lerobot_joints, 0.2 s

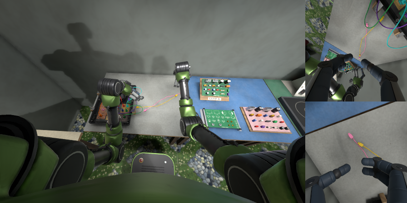R joints -8 30 85 -14 -77 -161, 693 -156 131, 0 0 -100, -98 21 0, 23, tips 0 -20 129, 12 19 130, -12 19 131. L joints -3 6 140 4 -103 -127, 478 115 251, 17 -57 -81, 83 52 -19, 27, tips 0 20 146, 12 -16 146, -12 -31 146. Torso joints 611. Base. Camera 102 3 802, 52 3 -85, 6 -100 0
{"right_j1.pos": -8.5, "right_j2.pos": 29.9, "right_j3.pos": 84.9, "right_j4.pos": -13.5, "right_j5.pos": -76.7, "right_j6.pos": -161.0, "right_grip.pos": 18, "right_thumb_x.pos": 0.0, "right_thumb_y.pos": -20.5, "right_thumb_z.pos": 129.5, "right_index_x.pos": 11.5, "right_index_y.pos": 19.4, "right_index_z.pos": 130.4, "right_middle_x.pos": -11.5, "right_middle_y.pos": 19.5, "right_middle_z.pos": 130.5, "left_j1.pos": -2.8, "left_j2.pos": 5.6, "left_j3.pos": 140.1, "left_j4.pos": 4.1, "left_j5.pos": -103.5, "left_j6.pos": -126.9, "left_grip.pos": 21, "left_thumb_x.pos": 0.0, "left_thumb_y.pos": 20.5, "left_thumb_z.pos": 145.6, "left_index_x.pos": 11.5, "left_index_y.pos": -16.2, "left_index_z.pos": 146.5, "left_middle_x.pos": -11.5, "left_middle_y.pos": -31.0, "left_middle_z.pos": 146.1, "t1.pos": 611.0, "forward.pos": 0.0, "left.pos": 0.0, "turn_left.pos": 0.0}

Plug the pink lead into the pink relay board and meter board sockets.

{"right_j1.pos": -8.6, "right_j2.pos": 29.9, "right_j3.pos": 84.8, "right_j4.pos": -13.6, "right_j5.pos": -76.8, "right_j6.pos": -160.9, "right_grip.pos": 18, "right_thumb_x.pos": 0.0, "right_thumb_y.pos": -20.5, "right_thumb_z.pos": 129.4, "right_index_x.pos": 11.5, "right_index_y.pos": 19.2, "right_index_z.pos": 129.9, "right_middle_x.pos": -11.5, "right_middle_y.pos": 19.1, "right_middle_z.pos": 131.0, "left_j1.pos": -2.6, "left_j2.pos": 5.6, "left_j3.pos": 140.1, "left_j4.pos": 4.3, "left_j5.pos": -103.4, "left_j6.pos": -126.9, "left_grip.pos": 21, "left_thumb_x.pos": 0.0, "left_thumb_y.pos": 20.6, "left_thumb_z.pos": 146.3, "left_index_x.pos": 11.5, "left_index_y.pos": -16.0, "left_index_z.pos": 146.5, "left_middle_x.pos": -11.5, "left_middle_y.pos": -31.1, "left_middle_z.pos": 146.1, "t1.pos": 611.0, "forward.pos": 0.0, "left.pos": -52.3, "turn_left.pos": 0.0}
